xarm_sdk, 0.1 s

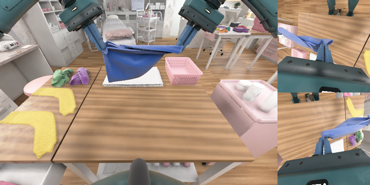R 496 -138 1158, -8 43 -90, 0 90 43, 5. L 491 125 1162, -18 -44 -88, 1 89 -45, 3. Base. Head 0 40. Camera 114 0 1279, 77 0 -64, 0 -100 0
right.set_servo_cartesian([496.4, -137.5, 1157.9, 154.6, -4.4, -178.2])
right.set_gripper_position(39)
left.set_servo_cartesian([491.5, 125.3, 1162.2, -152.8, -9.1, 175.0])
left.set_gripper_position(25)
base.move(0.0, 0.0, 0.0)
head.move(0.1, 40.1)

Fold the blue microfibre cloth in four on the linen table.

right.set_servo_cartesian([496.5, -139.5, 1182.0, 155.1, -4.4, -178.2])
right.set_gripper_position(0)
left.set_servo_cartesian([492.4, 128.1, 1186.3, -153.9, -9.2, 175.7])
left.set_gripper_position(0)
base.move(0.0, -0.2, 0.0)
